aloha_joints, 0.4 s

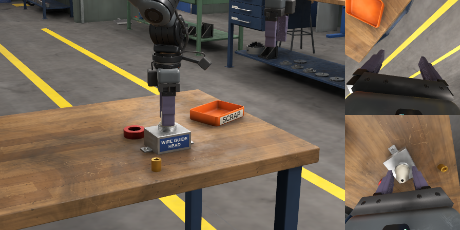R joints 17 48 -57 81 -50 -35 -117, 329 -338 77, 0 0 -100, 55 -83 0, 50. L joints 7 -3 -19 86 -2 -94 21, 453 98 202, 0 0 -100, 0 100 0, 94. Torso joints 787. Base. Camera 922 -1458 491, -44 85 -31, 89 46 0
[0.126, -0.046, -0.334, 1.505, -0.032, -1.638, 0.369, 1.00, 0.294, 0.838, -0.994, 1.418, -0.876, -0.605, -2.049, 0.53, 0.787, 0.000, 0.000, 0.000]

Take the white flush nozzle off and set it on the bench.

[0.126, -0.046, -0.334, 1.505, -0.032, -1.638, 0.369, 1.00, 0.294, 0.838, -0.994, 1.418, -0.876, -0.605, -2.049, 0.00, 0.787, 0.000, 0.000, 0.000]
